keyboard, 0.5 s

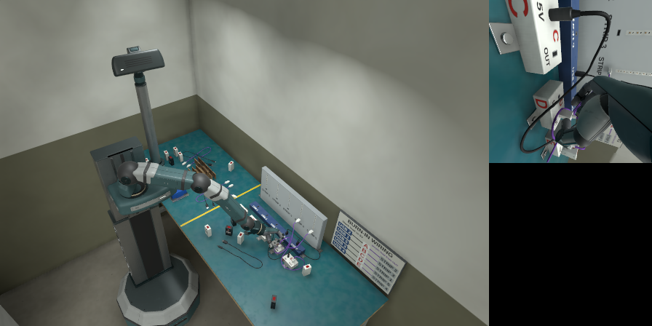R 211 1574 1153, 48 67 -57, 77 -1 64, 18, tips 17 24 106, 17 71 107, 6 43 74. Base. Camera 1617, 1 65 76, 100 -1 0

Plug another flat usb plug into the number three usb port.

> a10 r24 w13 q1
